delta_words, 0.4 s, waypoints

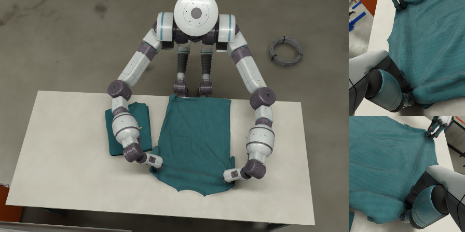R -177 1786 499, -11 99 2, 96 11 -24, 0, tips 21 46 154, 28 66 155, 6 64 154. L 275 1786 413, 12 99 1, 98 -12 14, 0, tips 22 -47 154, 31 -65 156, 6 -62 153. Base. Camera 2638, -3 91 42, 100 3 0

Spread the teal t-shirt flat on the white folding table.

R right 13 up 43 near 8 tipaway 3 tipleft 11t504535485i501476489m501491494 L right 11 up 43 away 6 tipaway 1 cw 1 tipright 11t504466485i497524489m500507496 B500500500
